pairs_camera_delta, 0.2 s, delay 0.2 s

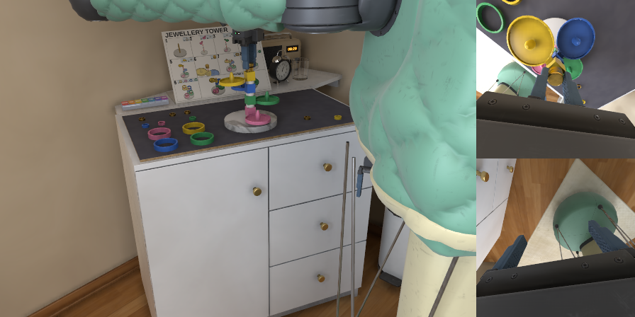R 428 115 1311, -4 96 28, 90 16 -42, 110. L 36 -305 1397, 4 90 43, 60 -36 71, 26. Camera 1329, -3 -91 -42

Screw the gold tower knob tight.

R: position x=+0 y=+0 z=+0 | L: position x=+1 y=+1 z=-1 rotation rx=+1.9 ry=+48.9 rz=+22.8 grip=-13
